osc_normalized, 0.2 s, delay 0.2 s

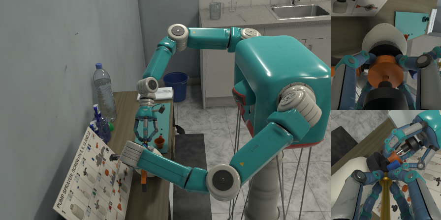R 522 68 236, 11 70 -71, 99 -4 12, 15, tips 0 -13 123, 14 0 122, 0 15 122, -14 0 122. L 532 139 196, -7 -71 -70, 65 -57 51, 44, tips 0 28 122, 29 0 122, 0 -29 122, -29 0 122. Base. Camera 431 1061 981, 0 -85 -53, -100 5 -8

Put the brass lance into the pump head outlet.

[-0.003, -0.007, 0.010, 0.066, 0.438, -0.433, 0.99, 0.000, 0.000, 0.000, 0.000, 0.000, 0.000, 0.000, -0.006, 0.000, 0.000, 0.000, 0.000, 0.000, 0.000, 0.000, 0.000, 0.000, 0.000, 0.53, 0.000, 0.000, 0.000, 0.000, 0.000, 0.000, 0.000, 0.000, 0.000, 0.000, 0.000, 0.000, 0.000, 0.000, 0.000]
